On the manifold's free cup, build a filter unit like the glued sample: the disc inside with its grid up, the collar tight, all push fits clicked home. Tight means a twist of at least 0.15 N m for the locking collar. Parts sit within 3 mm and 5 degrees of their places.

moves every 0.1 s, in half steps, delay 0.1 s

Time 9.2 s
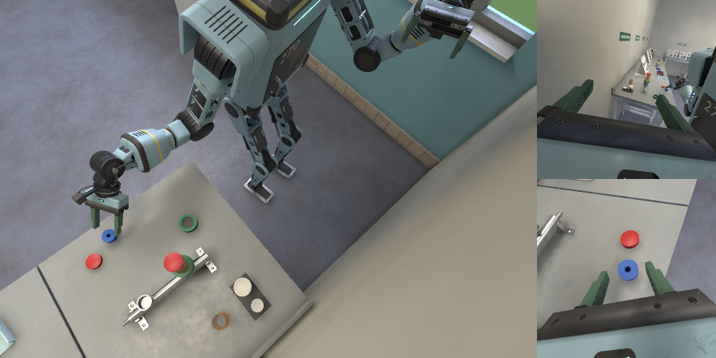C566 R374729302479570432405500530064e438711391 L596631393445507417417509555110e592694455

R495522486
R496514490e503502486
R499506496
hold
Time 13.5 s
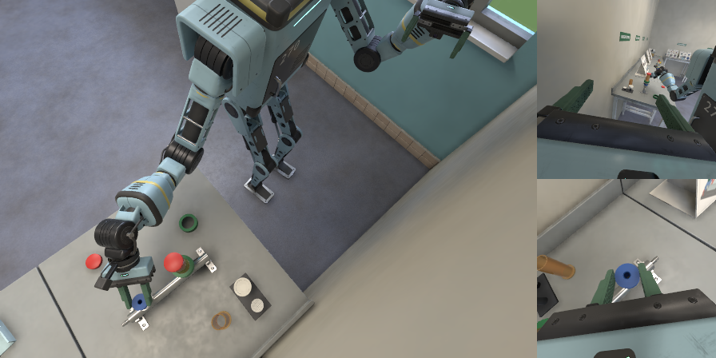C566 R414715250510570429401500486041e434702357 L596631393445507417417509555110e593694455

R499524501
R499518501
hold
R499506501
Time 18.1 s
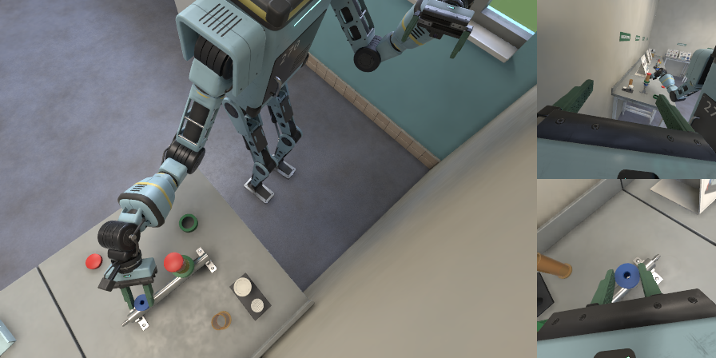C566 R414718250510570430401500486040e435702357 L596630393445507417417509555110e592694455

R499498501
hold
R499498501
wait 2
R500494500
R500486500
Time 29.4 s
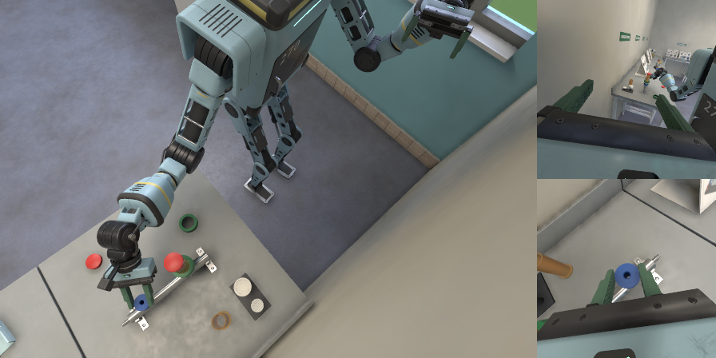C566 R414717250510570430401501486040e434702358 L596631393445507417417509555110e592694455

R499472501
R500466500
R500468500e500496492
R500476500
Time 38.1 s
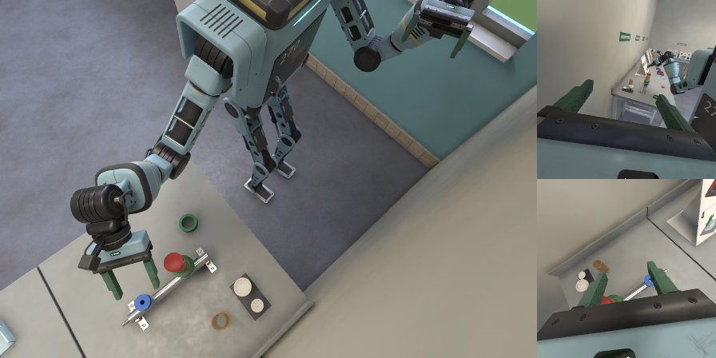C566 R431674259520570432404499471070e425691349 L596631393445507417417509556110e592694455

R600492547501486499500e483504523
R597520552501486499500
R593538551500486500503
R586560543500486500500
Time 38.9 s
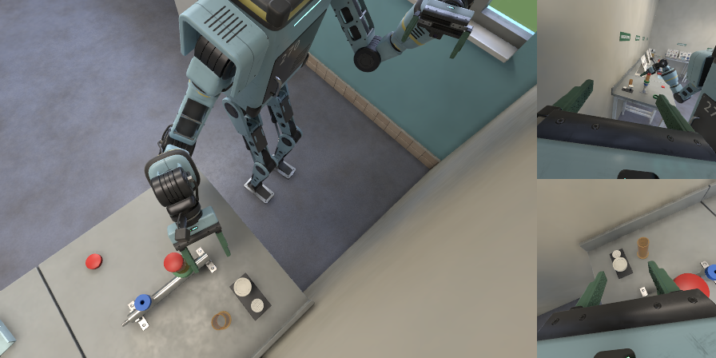C566 R467693274534571438412500452073e429702365 L596631393445507417417509555110e593694455

R546588476500486500500
R535572473499488499500
R522554477499492499500
R513534485500494500500
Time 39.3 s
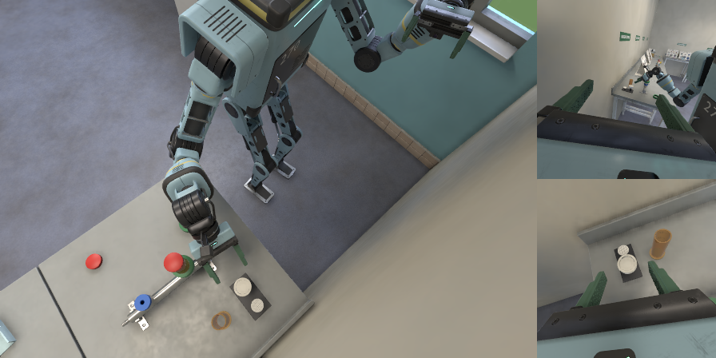C566 R475709269539570441417500444073e434706367 L596631393445507417417509555110e593694455

R507516490
R503506494
hold
hold
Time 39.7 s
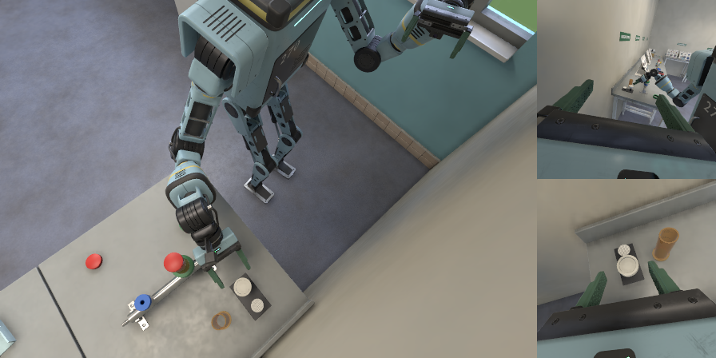C566 R477712268540570441418500443073e434706366 L596631393445507417417509555110e593694455

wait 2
R507510490
R513522482
R517534477
R517540477
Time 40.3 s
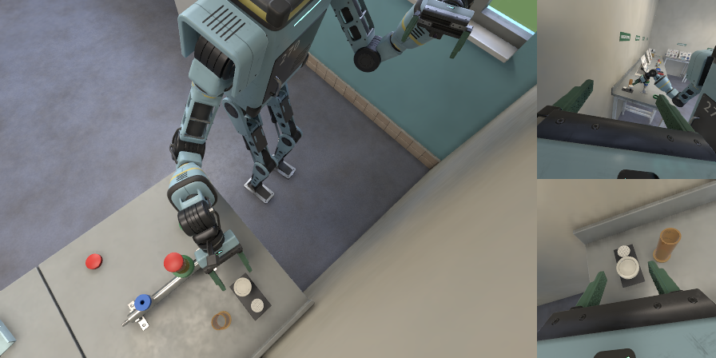C566 R478715265540570441418500443073e436706365 L596631393445507417417509555110e593694455

R512538481501500499500
R509530486
R507522490
R506516492
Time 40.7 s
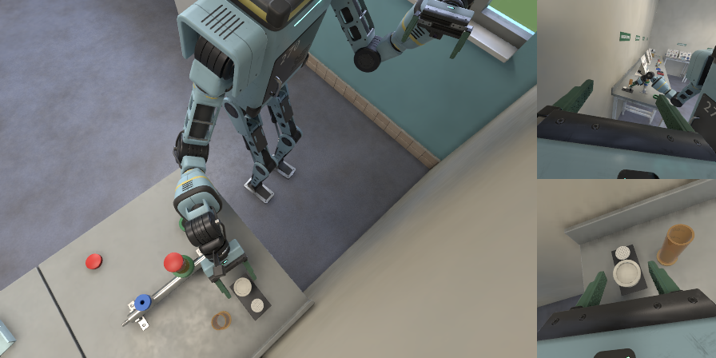C566 R481722261541571442418501443073e439707364 L596631393445507417417509555110e593694455

R503508494
R501502499
hold
hold
R500500500500500500474
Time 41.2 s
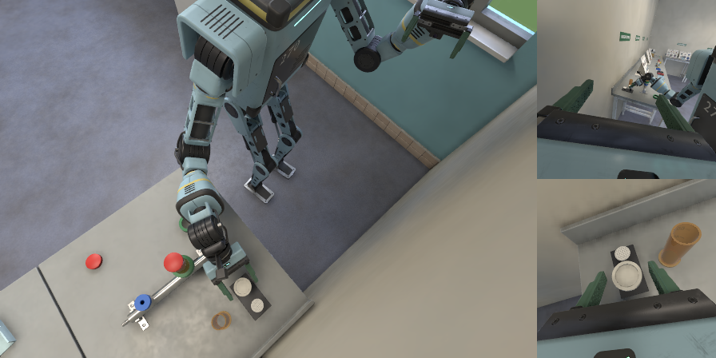C566 R482724260541570442418500443073e439707363 L596631393445507417417509555110e593694455

hold
hold
hold
hold
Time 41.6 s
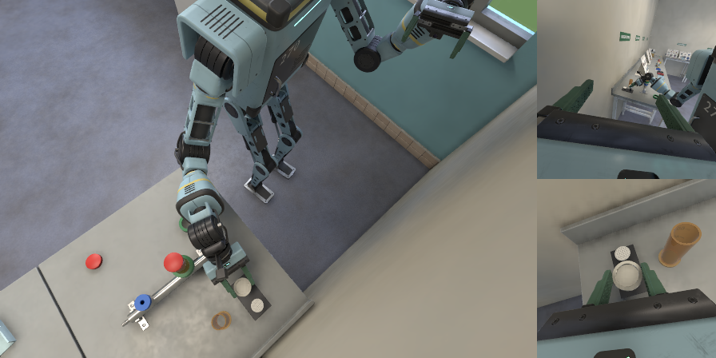C566 R482724260541570442418500443049e439707363 L596631393445507417417509555110e593694455

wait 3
R500482500e504498496
R500462500e500496489
R499448501e496492484
R497448508
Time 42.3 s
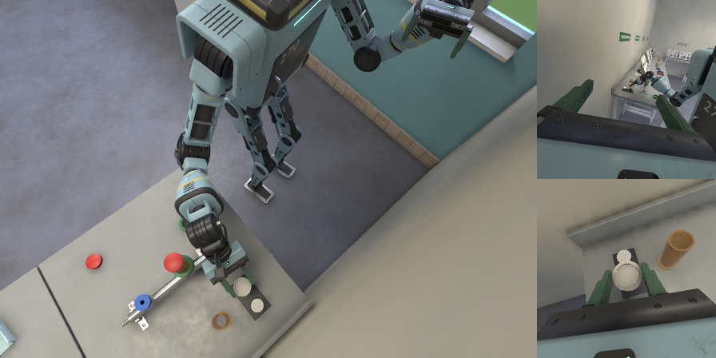C566 R482719260540570442418500443049e439706362 L596631393445507417417509555110e592694455

R486448532500504500500
R469462558500510500500
R456470576500512500500
R448476583500512500500
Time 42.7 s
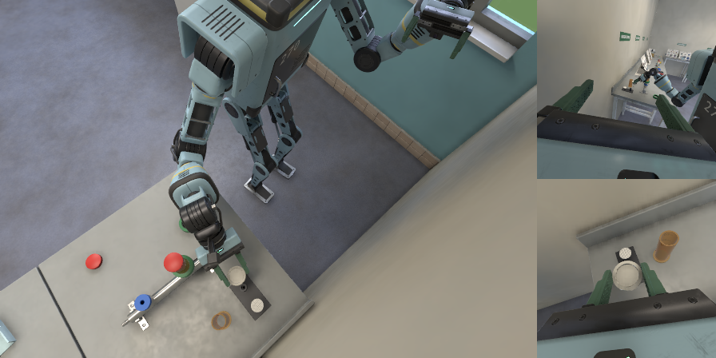C566 R477709269538570440415500447049e436706365 L596631393445507417417509556110e592694455

R439480581500514500500e481508580
R429482573500516500500e483504579
R418484562500514500500e479496571
R410486550500514500500
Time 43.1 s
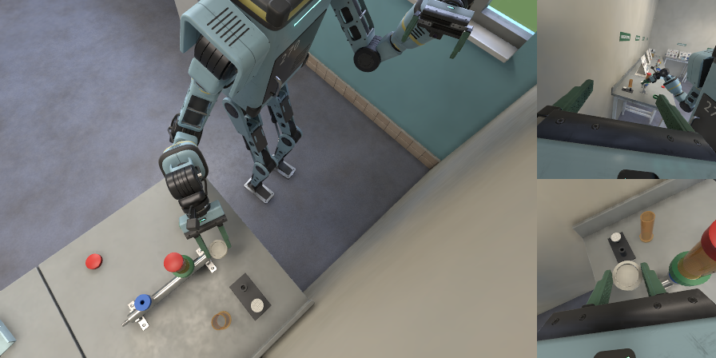C566 R463704285531570436410500457049e432707381 L596631393445506417417509556110e592694455

R403486530500516500500
R398488510501516501500
R397488489501516501500
R399488470500516500500
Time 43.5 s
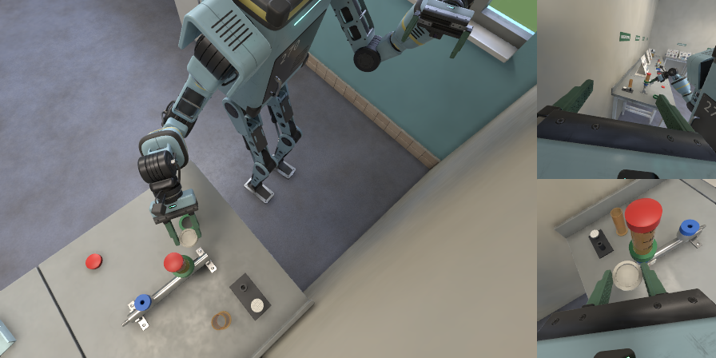C566 R439701290522571433405500469049e424703391 L596631393445506417417509556110e592694455

R404488455500516500500
R410490447500516500500e479484454
R420492440500516500500
R433494439500516500500
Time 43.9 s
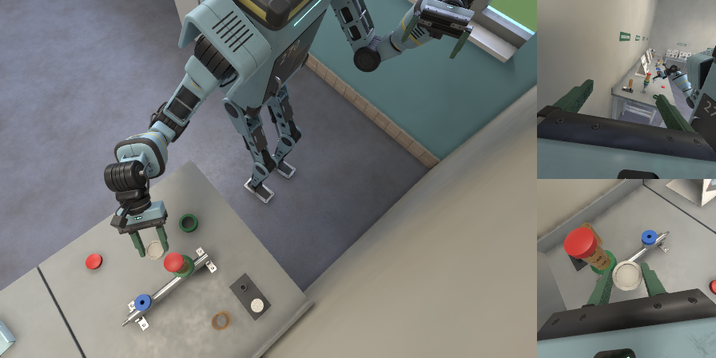C566 R420699279515571431402501480049e419700382 L596631393445507417417509555110e592694455

R448494450499512501500
R465496462499508501500
R481496477500506500500
R491498487500504500500
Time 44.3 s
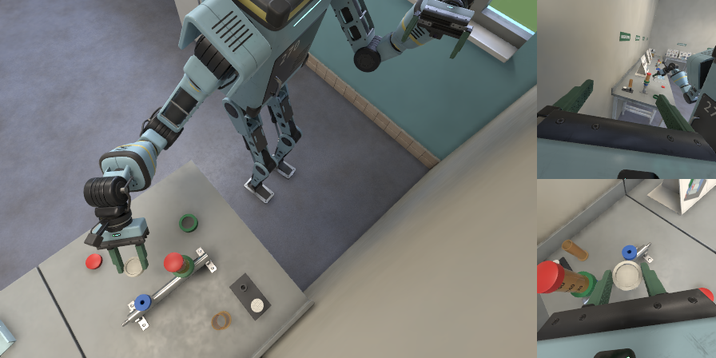C566 R411698271510571430401501486049e417696375 L596631393445507417417509555110e593694455

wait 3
R500500500
hold
hold
R504500480500500500490
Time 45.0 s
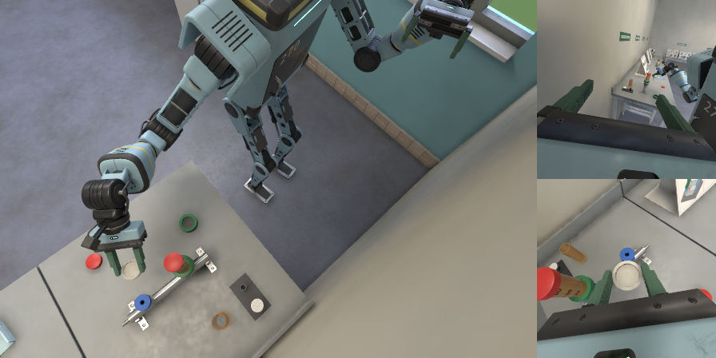C566 R411698270509571430401500487049e417696375 L596631393445507417417509555110e593694455

R506500459500500500490
R507500442500500500490
R507502437e508486447
R508504441
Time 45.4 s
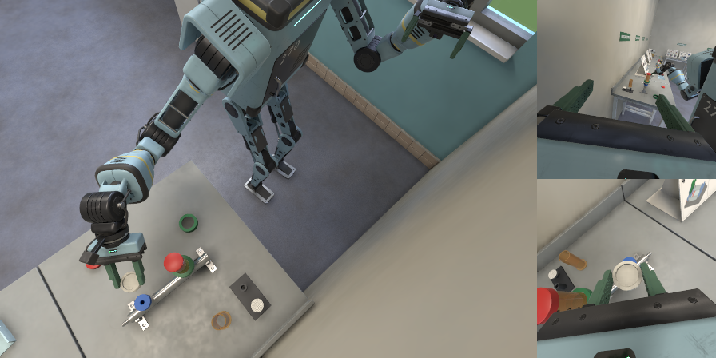C566 R412699259510571430401500487049e417694365 L596631393445507417417509555110e592694455

R508508449499500501500
R504514466
R504518480
R502520493
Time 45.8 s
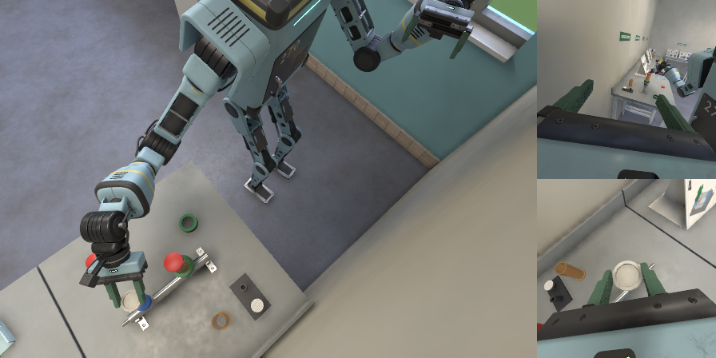C566 R413701251509571430401500487049e418692360 L596631393445507417417509555110e592694455

R500520497
R499522501
R499524501
R500526500
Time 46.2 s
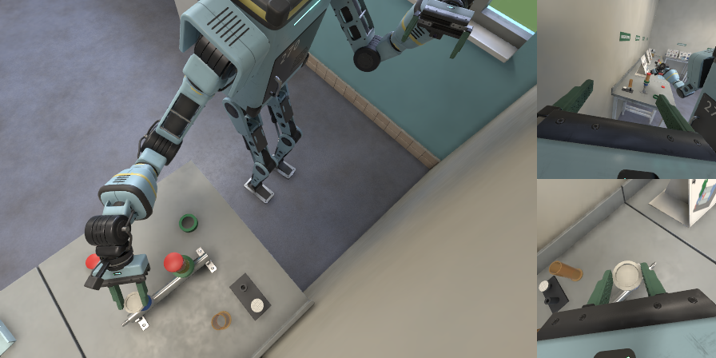C566 R413706251509571430401500487049e419693361 L596631393445507417417509555110e592694455

R501526499
R500522500
R499516501
hold
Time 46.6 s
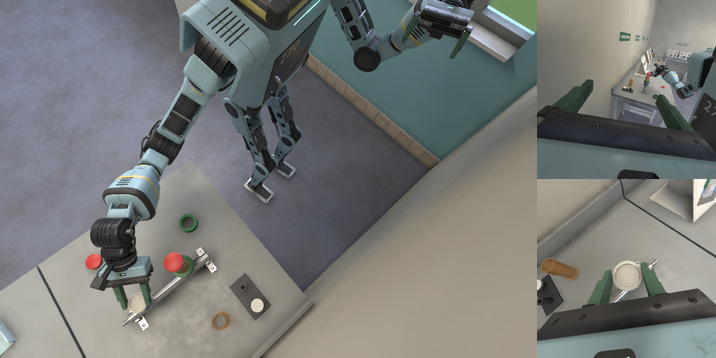C566 R413711251509570429401500487049e420694362 L596631393445507417417509555110e592694455

R500506500
R500506500
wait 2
R500512500503500500500
R500518497
R500526497506500500500
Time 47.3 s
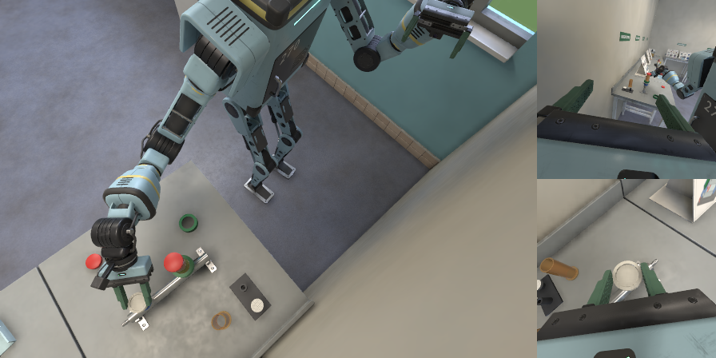C566 R413711251509570429401500487049e420694362 L596631393445506417417509555110e592694455

R500534494
R500542494506500500500
R499546496
R499546496508500500500
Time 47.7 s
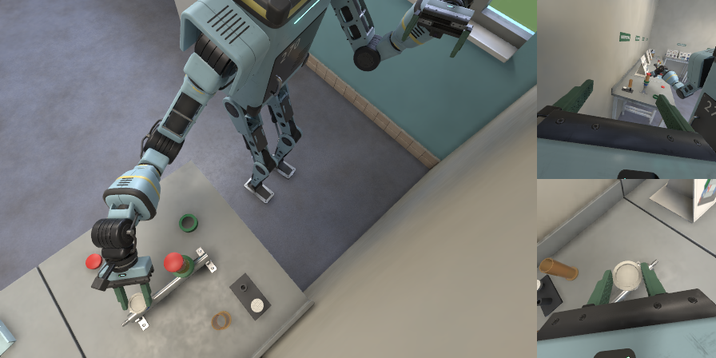C566 R414711250509570429401499487049e420694361 L597631394445506417417509555110e592694456

R499544496
R499534499507500499500
R499522501e507508502
R499514501504500499500
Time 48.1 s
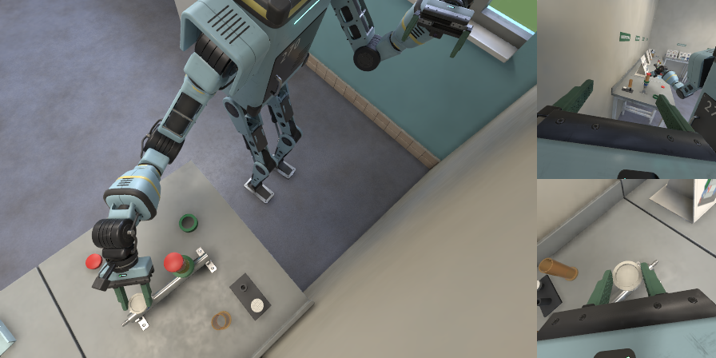C566 R414711250509570429401499486049e421695361 L596631394445506417417509555110e592694455

R499508501
R500506503
R500504503501500501500
hold
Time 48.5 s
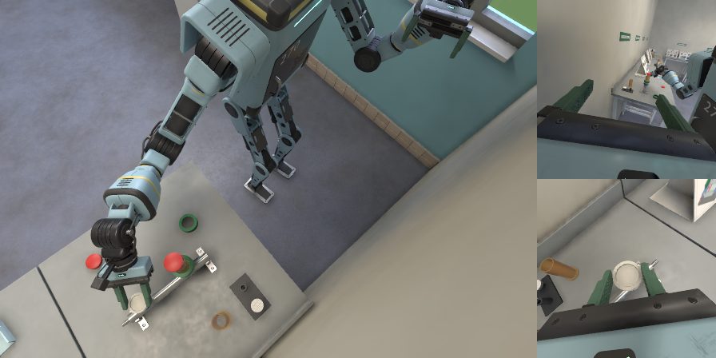C566 R414711250509570429401500487049e421695362 L596631393445507417417509555110e593694455

hold
hold
R499502501
hold
R500500500
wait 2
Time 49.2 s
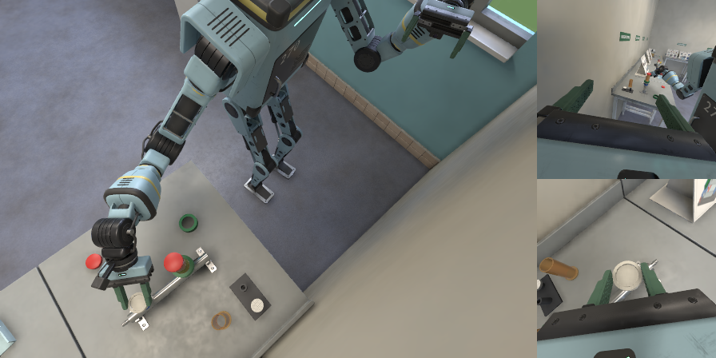C566 R414711251509570429401499486049e421695362 L596631393445507417417509555110e593694455

hold
hold
R499500501501500499523
hold
R500498500
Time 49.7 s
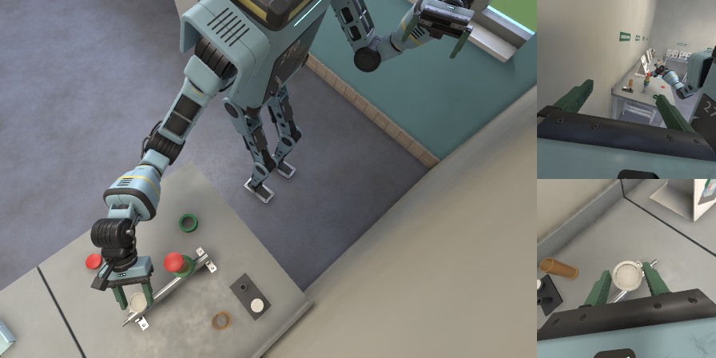C566 R413711251510571430401500486070e420695361 L596631393445507417417509555110e593694455

hold
hold
hold
R500478506
R501452510499498501500
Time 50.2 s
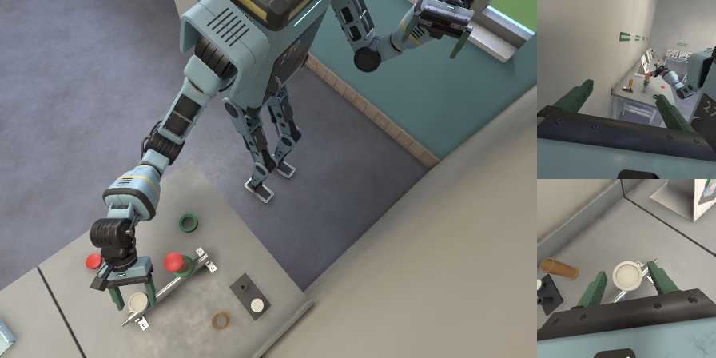C566 R414710251510571430401500486072e420694361 L596631393445507417417509555110e593694455

R508426514499496501500
R519410518500494500497
R536406518500492500500
R554414521500490500497e492482480
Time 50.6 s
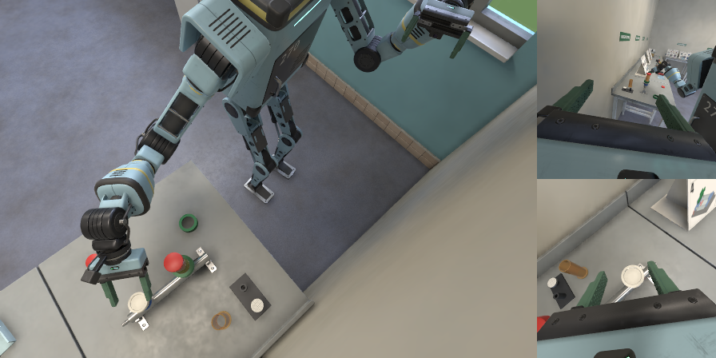C566 R416693254511570430401499483069e416690360 L596631393445507417417509555110e593694455

R577432524500490500500e502492482
R591452528500490500497e508500488
R599474531500490500500
R603490533500490500497
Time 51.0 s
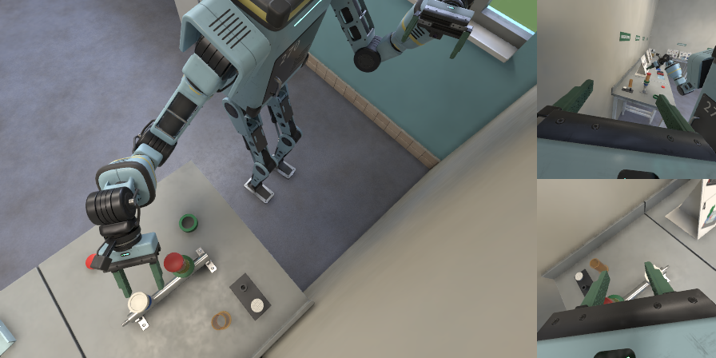C566 R433680259516570430403499477062e417689357 L596631393445507417417509555110e593694455

R605508534501490499500
R605520531501488499500
R601536524500488500500
R596548515499490499500
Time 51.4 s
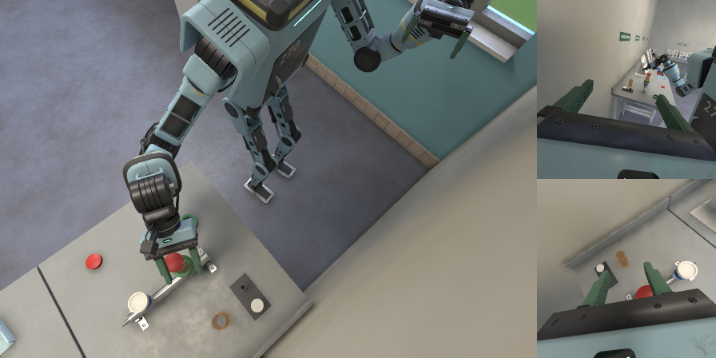C566 R456682266522570432405499469059e420693358 L596631393445507417417509555110e593694455

R590562504499490499500
R582572492500488500500
R570582482500488500500e532524503
R562584473500490500500
